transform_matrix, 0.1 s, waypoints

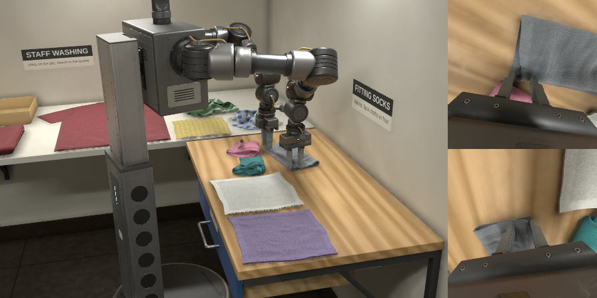R 458 -208 824, 0 1 -100, -100 5 0, 33. L 464 7 832, 0 0 -100, -5 -100 0, 33. Base. Camera -553 -1725 1608, 40 84 -37, 90 -44 -3
right matrix: -0.052 -0.999 0.001 0.458 -0.999 0.052 0.007 -0.208 -0.007 -0.001 -1.000 0.824; gripper: 0.033
left matrix: 0.999 -0.050 -0.001 0.464 -0.050 -0.999 0.002 0.007 -0.001 -0.002 -1.000 0.832; gripper: 0.033
base: 0.000 0.000 0.000

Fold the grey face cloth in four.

right matrix: -0.052 -0.999 -0.001 0.449 -0.999 0.052 0.006 -0.207 -0.006 0.002 -1.000 0.823; gripper: 0.038
left matrix: 0.999 -0.045 -0.005 0.464 -0.045 -0.999 0.001 0.015 -0.005 0.000 -1.000 0.831; gripper: 0.038
base: 0.000 0.000 -0.001
